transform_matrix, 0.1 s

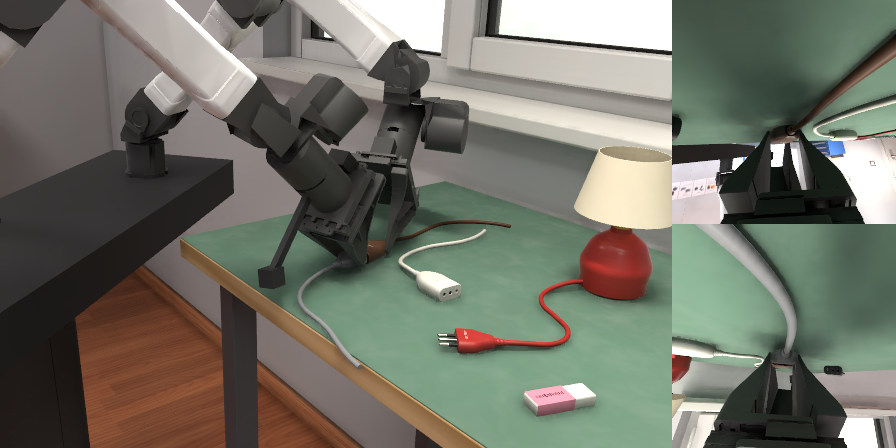R 452 95 16, 35 65 -67, -89 45 -2, 34. L 476 150 15, -10 -75 -65, 99 -14 0, 37. Camera 608 -708 353, -20 92 -34, 97 22 3
right matrix: -0.291 -0.892 0.346 0.452 -0.607 0.451 0.654 0.095 -0.740 -0.020 -0.673 0.016; gripper: 0.034
left matrix: 0.094 0.990 -0.104 0.476 0.646 -0.140 -0.750 0.150 -0.757 0.004 -0.653 0.015; gripper: 0.037

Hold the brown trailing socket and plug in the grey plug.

right matrix: -0.282 -0.897 0.341 0.453 -0.609 0.442 0.658 0.097 -0.741 -0.022 -0.671 0.017; gripper: 0.024
left matrix: 0.094 0.990 -0.100 0.477 0.646 -0.137 -0.751 0.153 -0.757 0.006 -0.653 0.015; gripper: 0.027
